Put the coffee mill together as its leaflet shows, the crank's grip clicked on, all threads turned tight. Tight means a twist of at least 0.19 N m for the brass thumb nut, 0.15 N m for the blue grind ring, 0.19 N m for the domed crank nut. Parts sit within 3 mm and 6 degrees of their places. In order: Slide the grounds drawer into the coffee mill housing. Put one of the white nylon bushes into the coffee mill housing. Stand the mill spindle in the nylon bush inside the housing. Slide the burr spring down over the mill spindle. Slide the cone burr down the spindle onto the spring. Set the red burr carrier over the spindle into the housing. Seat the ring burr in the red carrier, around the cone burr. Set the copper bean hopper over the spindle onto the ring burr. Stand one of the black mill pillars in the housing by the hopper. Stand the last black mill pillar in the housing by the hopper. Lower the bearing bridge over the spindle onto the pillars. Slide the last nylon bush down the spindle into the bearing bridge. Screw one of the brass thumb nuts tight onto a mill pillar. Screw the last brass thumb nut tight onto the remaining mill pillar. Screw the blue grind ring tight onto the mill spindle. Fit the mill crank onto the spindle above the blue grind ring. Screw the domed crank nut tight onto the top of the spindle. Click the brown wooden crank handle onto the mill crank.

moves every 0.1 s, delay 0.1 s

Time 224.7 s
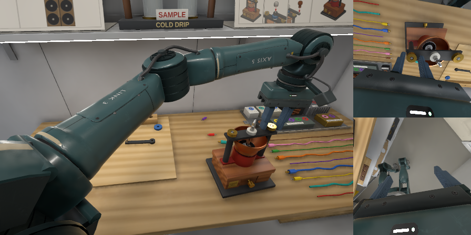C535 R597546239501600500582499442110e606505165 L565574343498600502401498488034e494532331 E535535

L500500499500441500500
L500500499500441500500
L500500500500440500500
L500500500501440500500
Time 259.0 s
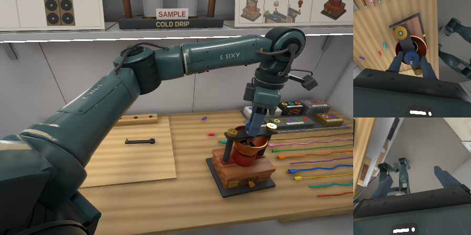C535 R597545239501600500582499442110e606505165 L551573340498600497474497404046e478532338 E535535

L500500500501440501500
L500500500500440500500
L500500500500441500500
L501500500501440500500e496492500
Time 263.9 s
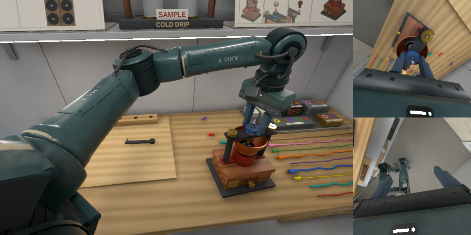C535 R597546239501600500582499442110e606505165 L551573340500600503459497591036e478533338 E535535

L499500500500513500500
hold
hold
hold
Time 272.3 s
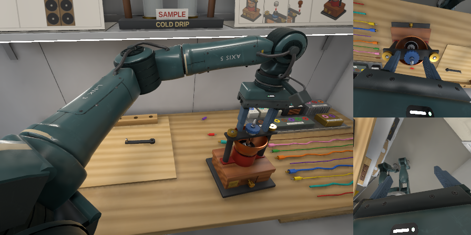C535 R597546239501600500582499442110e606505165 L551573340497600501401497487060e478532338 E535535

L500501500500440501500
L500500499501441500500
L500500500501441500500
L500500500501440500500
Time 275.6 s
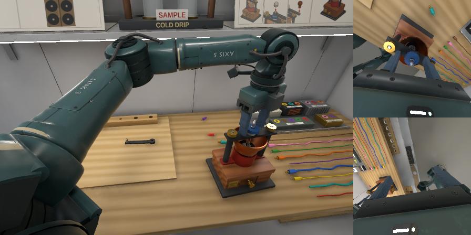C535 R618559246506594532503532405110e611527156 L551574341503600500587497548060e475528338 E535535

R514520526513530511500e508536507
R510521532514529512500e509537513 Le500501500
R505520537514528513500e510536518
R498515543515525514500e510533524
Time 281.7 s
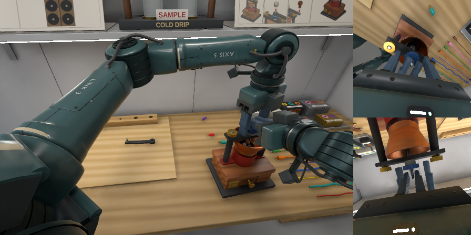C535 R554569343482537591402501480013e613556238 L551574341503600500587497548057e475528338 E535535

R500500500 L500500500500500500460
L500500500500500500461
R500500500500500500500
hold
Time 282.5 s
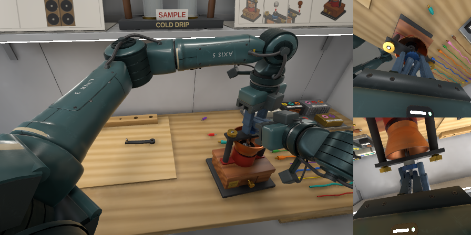C535 R554569343481537591402500480006e613556238 L551574341505600501588495547037e474528338 E535535

L499500499500517501500
L499500499500513501500
L499500500500507501500
hold
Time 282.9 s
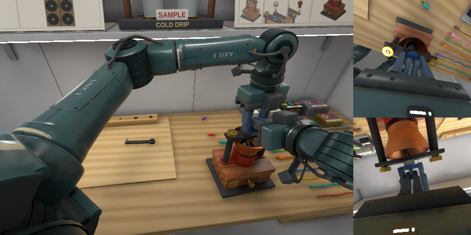C535 R553569343482537591402501480006e613556238 L551574341504600500596496528036e475529338 E535535

hold
hold
hold
L499500500500494501510
L499500500500487501500
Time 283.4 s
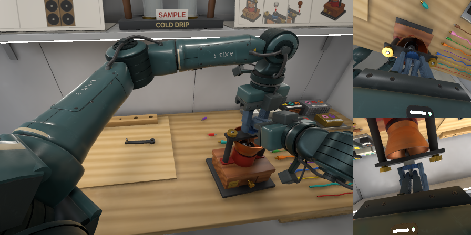C535 R553569343482537591402501480006e613556238 L551574341504600500596496527036e475529338 E535535

L499500500500484501500
L500500500500485500500
L500500499500490500500
L500500500
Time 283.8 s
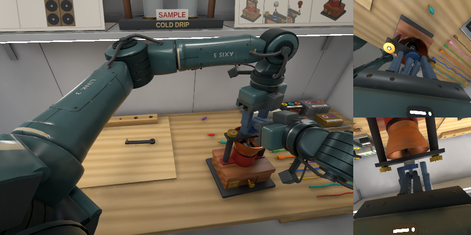C535 R554569343482537591402501480006e613556238 L551574341504600500588497547046e475528338 E535535

hold
hold
L500500500500500500460
L500500500500500500460
L500500500500500500460
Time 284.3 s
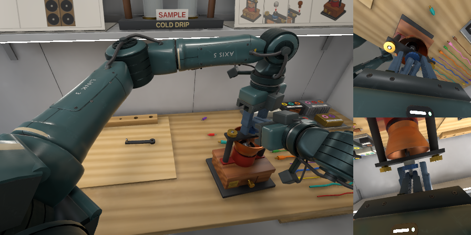C535 R554569343482537591402501480006e613556238 L551574341503600500587497549042e475528338 E535535

L500500500500501500462
hold
hold
L499500499500501501500
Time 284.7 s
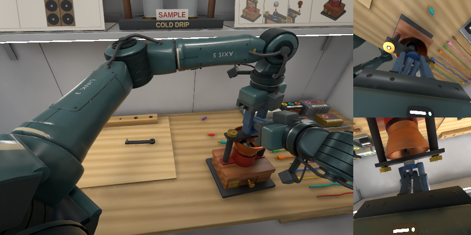C535 R554569343481537591402501480006e613556238 L551574341504600500588496548036e474528338 E535535

L499500499500506501500
L500500499500513501500
L500500499499517501500
L500500499499516500500
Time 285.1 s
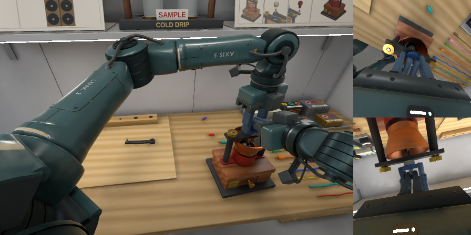C535 R553569343482537591402501480006e613556238 L551574341503600500593497538036e475528338 E535535

L500501499500511500500
hold
hold
hold
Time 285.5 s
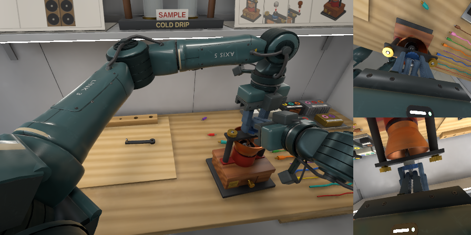C535 R553569343482537591402501480006e613556238 L551574341503600500596497527036e475529338 E535535

hold
L500500500500500500500
hold
hold
hold
L500500500500500500500
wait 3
R501500500500499500510 L500500500500500500510
R501500500500499500508 L500500500500500500509
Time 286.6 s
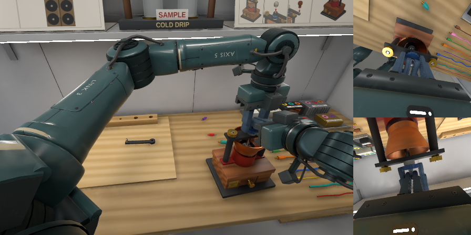C535 R554569343482537591402501480006e613556238 L551574341503600500596497527036e475529338 E535535

R500500500
hold
L500499500500501500500
R500498496 L500493500500502500500
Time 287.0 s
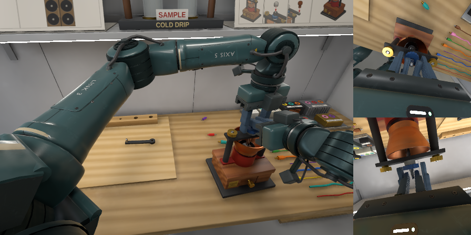C535 R554569343481537591402501479014e613556238 L551574341503600500596497527045e475529338 E535535

R502496491 L500485499
R505494485 L500473499
R508493481500499500500 L500464500
R519493481500496500500 L499460501500499500500
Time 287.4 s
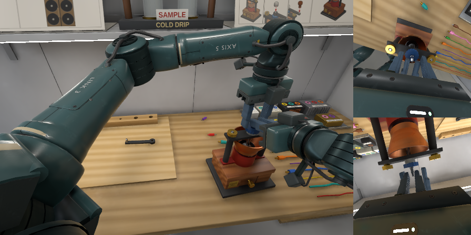C535 R555568339481537591402501479014e615555235 L551567341503600500597497526045e476526337 E535535

R527494485499492500500 L497464502500498500500
R529497491499492500500e513476472 L492480503500496500500
R526498496500492500500e510472477 L488495505500495500500
R523499497499492501500e506470482 L486502507500494501500e493501503
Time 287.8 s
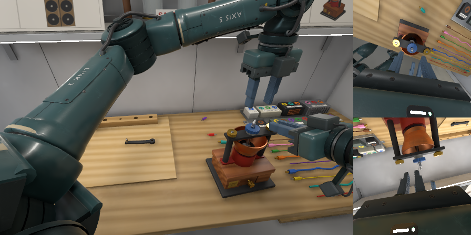C535 R566565333472537589405501470014e622545221 L549553341503600500595497530045e474520336 E535535

R525499497499493501500e504473485 L487503506500494501500e488501503
R525498498499494500500e503485487 L484506506500492500500
R524498498500494500500 L479513509500491500500
R522498498500493500500e502517492 L477518510500490500500
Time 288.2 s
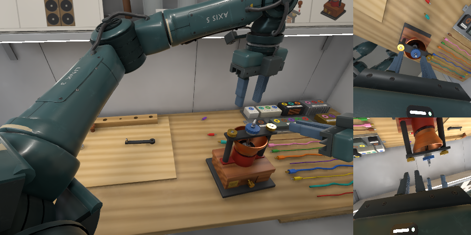C535 R575564331464537586408500461014e623538216 L543555344503600500592497538045e469520338 E535535

R522498498500493500500e501529493 L477518510500489500500
R521497497500493501500e500527495 L472521512500486501500
R518497497500493501500 L461529516500482501500
R513499498500495500500 L453536520500479501500
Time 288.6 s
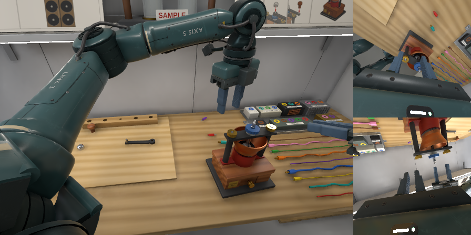C535 R585563330456537582412499453014e624547213 L533563349502600501584498554045e458524340 E535535

L450537521500477501500
R501500500 L451537520500477501500
L451537520499477500500
L450538521499477501500
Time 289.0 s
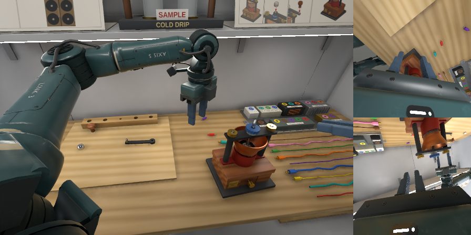C535 R589563329452537580414499449014e624550212 L509581359501600501559498581045e434534339 E535535

L451537521500478501500
L452537520500477501500
L451537520500477501500
L452535520500478501500
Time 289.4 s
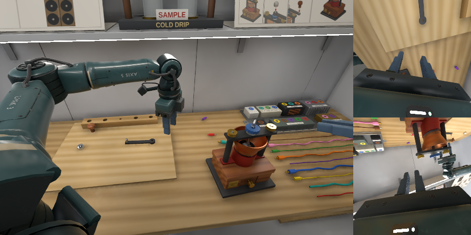C535 R589563329452537580414499449014e624550212 L491595367500600500532499595045e422540336 E535535

L453535520500478500500
L461530517500482500500
L472521512500487501500
L485511507500493500500e496499498
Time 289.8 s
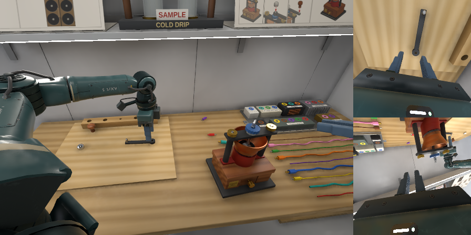C535 R589563329452537580414499449014e624550212 L471610375500600500501500600045e412544330 E535535

L493505503500497500500
hold
hold
hold
hold
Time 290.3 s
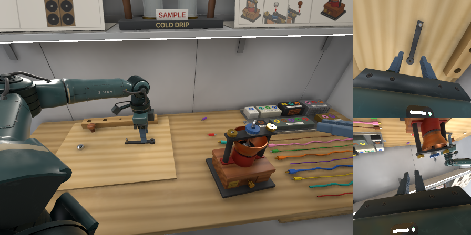C535 R589563329452537580414499449014e624550212 L467613377500600500494500600045e411544329 E535535

L501499499
hold
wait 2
L500503501500500500487
L500507501
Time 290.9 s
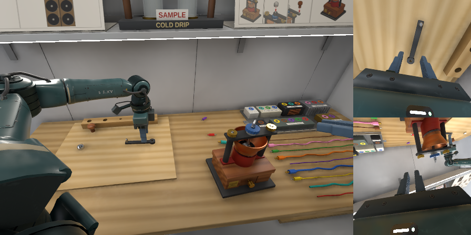C535 R589563329452537580414499449014e624550212 L467613377500600500494500600045e411544329 E535535

L501513500
L501516500
L500514501
L499510501
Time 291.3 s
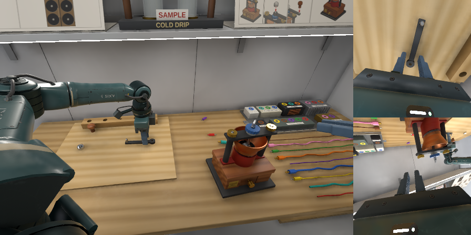C535 R588563329452537580414499449014e624550212 L467618377500600500494500600032e412545330 E535535

L500505500
hold
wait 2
L500500500500500500468
hold
